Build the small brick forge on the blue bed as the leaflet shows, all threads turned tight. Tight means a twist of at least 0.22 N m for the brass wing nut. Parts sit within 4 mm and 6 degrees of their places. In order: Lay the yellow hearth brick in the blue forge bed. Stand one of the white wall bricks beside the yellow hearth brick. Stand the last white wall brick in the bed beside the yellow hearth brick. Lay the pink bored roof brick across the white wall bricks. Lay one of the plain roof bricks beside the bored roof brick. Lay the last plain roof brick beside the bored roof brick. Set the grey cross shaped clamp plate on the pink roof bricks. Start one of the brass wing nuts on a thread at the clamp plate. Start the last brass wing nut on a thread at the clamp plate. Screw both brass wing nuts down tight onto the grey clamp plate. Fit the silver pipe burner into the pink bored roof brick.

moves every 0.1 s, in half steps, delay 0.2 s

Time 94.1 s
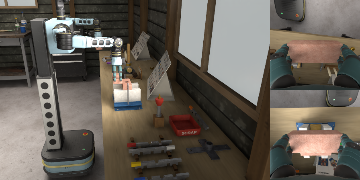C522 R472623612500600499486501599111t519429627i519571628m481571628r481429628e404560579 L414612818501600500482500598112t519571627i519428627m481428627r481571628e337558823

L496496500
hold
Rm500434502r500555505
hold
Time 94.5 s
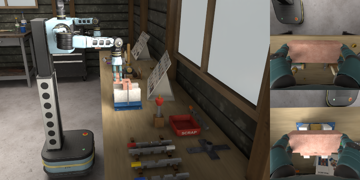C522 R472623612500600499486501599111t519429627i519571628m481571628r481429628e404560579 L413612818500600500486500599112t519571627i519428627m481428627r481571628e337560823

hold
hold
hold
R498498502
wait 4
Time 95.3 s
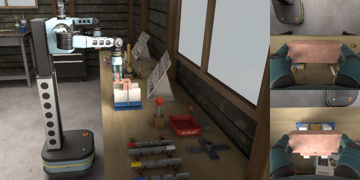C522 R472623613500600499486501599111t519429627i519571628m481571628r481428628e404560579 L413612818500600500485500599112t519571627i519428627m481428627r481571628e337560823

R496510500 L498498500t500463507r500447505
R496524502
R498540502
R500548502
R502546500
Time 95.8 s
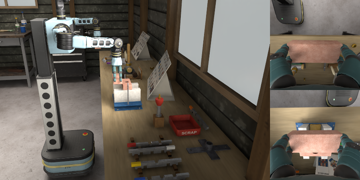C522 R472625613500600499486501599111t519429627i519571628m481571628r481428628e405560579 L413612818500600500485500599112t519571627i519428627m481428627r481571628e337560823

R502540500
R500526500
R500516500
hold
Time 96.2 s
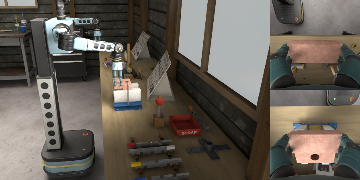C522 R473633613500600499486501599111t519429627i519571628m481571628r481428628e406561579 L413612818500600500485500599112t519571627i519428627m481428627r481571628e337560823

hold
hold
hold
Rt500517505i500471507m500466507r500528507
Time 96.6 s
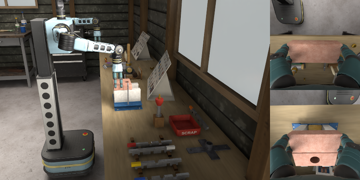C522 R473634613500600500486500599111t519429627i519571628m481571628r481428628e407561580 L413612818500600500485500599112t519571627i519428627m481428627r481571628e337559823

R498498498t500501500i500501500m500499500r500501500
Rt500498499i500502499m500502499r500498499 L498498500
R498496498t500496497i500504497m500504497r500497497
R498494500t500497498m500503498r500497498
R496490500
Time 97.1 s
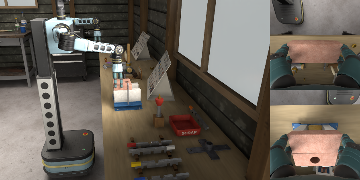C522 R473634613500600499486501599111t519425625i519574626m481574626r481425626e406561580 L413612819500600500485500599112t519571627i519428627m481428627r481571628e337560823

R496472502i500503498m500503498r500497498
R494450504t500499500i500503498m500503498
R486428514t500498500
R476414526
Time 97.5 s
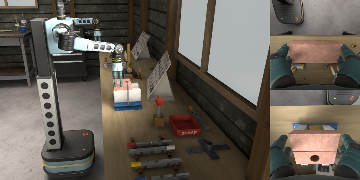C522 R473631613500600499486501599111t519424624i519577624m481577624r481423624e406561579 L413612819500600500485500599112t519571627i519428627m481428627r481571628e337560823

R471422532
R471436532t500506504i500495504m500495504r500505504
R476460524502500502500t500514507i500489507m500489507r500511507
R486478514t500514506i500489507m500489507r500511507
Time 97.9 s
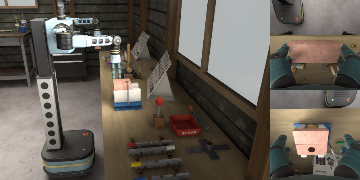C522 R468617619501600499486501599111t519425626i519576625m481576625r481424625e403559578 L413612819500600500485500599112t519571627i519428627m481428627r481571628e337560823

R492490506t500513504i500488505m500487505r500512505
Rt500511501i500488502m500487502r500512502 L498498498
Rt500513500i500489501m500489501r500511501
Rt500512500i500488500m500488500r500513500
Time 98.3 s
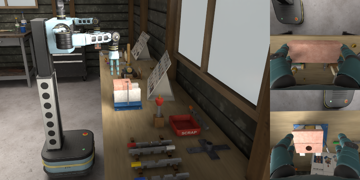C522 R467615620500600500486500599108t519440631i519564631m481563631r481436631e403559578 L413612819500600500485500599112t519571627i519428627m481428627r481571628e337560823

Rt500512500i500488500m500488500r500512500 Lt500462507i500559504m500555505r500448505
Rt500512500i500488500m500488500r500512500
Rt500512500i500488500m500488500r500512500
Rt500512500i500488500m500488500r500512500 B500499500
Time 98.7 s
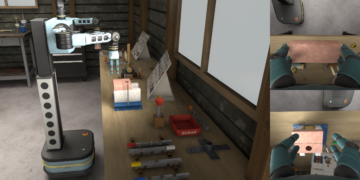C522 R467615620500600500486500599076t519457631i519549631m481548631r481451631e403559578 L413612819500600500485500599112t519571627i519428627m481428627r481571628e337560823

Rt500512500i500488500m500488500r500512500 B501496500
Rt500510500i500488500m500488500r500512500 B503491500
Rt500505500i500488500m500488500r500512500 B505485500
Rt500503500i500496500m500496500r500505500 B506479500
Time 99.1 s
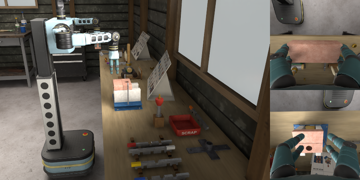C522 R468615619500600500486500599052t519469631i519537631m481537631r481463631e404559577 L413612818500600500485500599112t519571627i519428627m481428627r481571628e337560822

Rt500514497i500481496m500481496r500519496 B507474500
Rt500504499i500494499m500494499r500505499 B509469500
Rt500512496i500479494m500479494r500521494 B510464500
Rt500493501i500505501m500505501r500495501 B512459500
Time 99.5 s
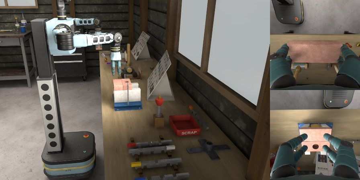C522 R472615609500600500486500599028t519479630i519523630m481523630r481477630e408559567 L418612807500600500485500599112t519571627i519428627m481428627r481571628e342560812

Rr500494502 B513455500
Rm500511503 B514451500
B515447500
B517443500
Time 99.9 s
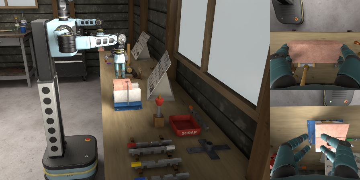C522 R481615589500600500486500599038t519473631i519527630m481526631r481474631e416559550 L427612788500600500485500599112t519571627i519428627m481428627r481571628e349560795

B518439500
B518436501
B519434501
B520432500
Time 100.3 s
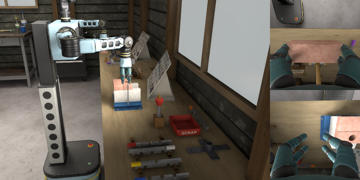C522 R492615565500600500486500599039t519472631i519528631m481528631r481473631e426559526 L437612763500600500485500599112t519571627i519428627m481428627r481571628e360560771

B520429500
B521428500
Lt500461507r500449505 B521427500
B522426500
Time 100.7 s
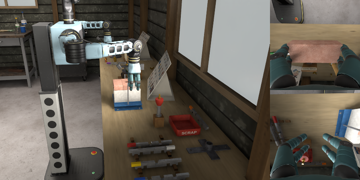C522 R504615537500600500486500599039t519472631i519528631m481528631r481473631e439559498 L450612735500600500485500599112t519571627i519428627m481428627r481571628e372560743

B521425500
B522425500
B521425500
B521426501
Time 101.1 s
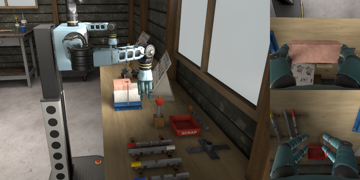C522 R517615507500600500486500599039t519472631i519528631m481528631r481473631e452559469 L463612706500600500485500599112t519570627i519428627m481428627r481571628e385560714

B521428500
B521430500
B520431500
B519434501
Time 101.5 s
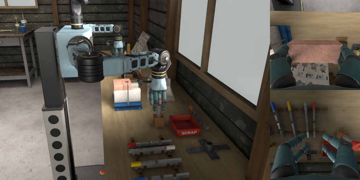C522 R530615479500600500486500599039t519472631i519528631m481528631r481473631e465559440 L476612677500600500485500599112t519570627i519428627m481428627r481571628e398560685

B518436500
B517440500
B516443500
B516447500
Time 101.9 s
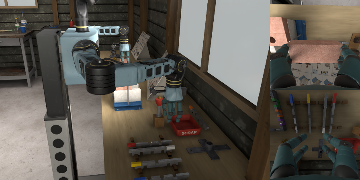C522 R541615454500600500486500599039t519472631i519528631m481528631r481473631e476559415 L486611652500600500485499599112t519570627i519428627m481428627r481571628e409560660

B515450500
B513455500
B511459500
B510464500
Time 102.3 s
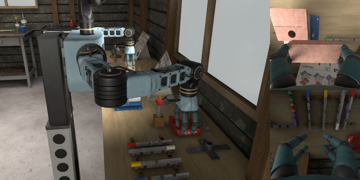C522 R550616435499600500486500599039t519472631i519528631m481528631r481473631e485559395 L495612633500600501485499599112t519570627i519428627m481428627r481571628e418560640

B509469500
B508475500
B506480500
B504485500
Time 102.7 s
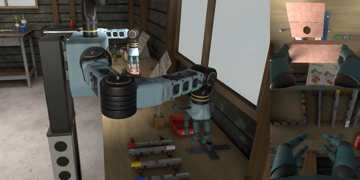C522 R555615423500600500486500599039t519472631i519528631m481528631r481473631e490559383 L500611622500600501485499599112t519570627i519428627m481428627r481571628e423560627

B503490500
Lr500450505
hold
hold
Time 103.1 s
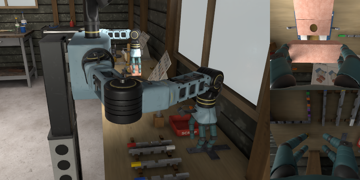C522 R556615420500600500486500599039t519472631i519528631m481528631r481473631e492559378 L502611618500600501485499599112t519570627i519428627m481428627r481571628e425560623

hold
hold
hold
R508510516500486500500 L500520494
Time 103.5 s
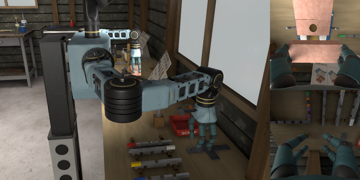C522 R556615421500600500486500599039t519472631i519528631m481528631r481473631e492559379 L502612619500600500485500599112t519570627i519428627m481428627r481571628e425560623

R519520540500470500500 L500542492
R535536573500446500500 L500558492
R548550599500428500500 L502558492
R558560619500412498500 L502542494
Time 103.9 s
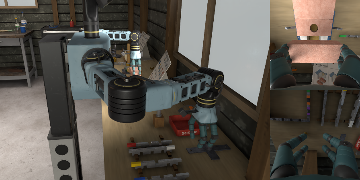C522 R559618425499600500473500596039t519472631i519528631m481528631r481473631e498559381 L502617618500600500485500599112t519570627i519428627m481428627r481571628e426559623

R562566629502404498500 L500524494
R564568635502400498500e609518594 L498508498
R564570637502398498500e604520606 L496502498
R566570637502398498500e596522619
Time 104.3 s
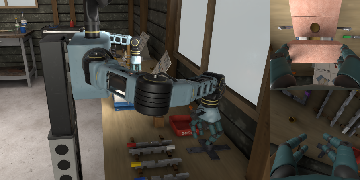C522 R570630448499600499424500566040t519472631i519528631m481528631r481473631e515561393 L502623617500600500485500599112t519570627i519428627m481428627r481571628e427559624

R566568635502400498500
R560562625502406498500
R554556611502416496500
R541544589502432496500
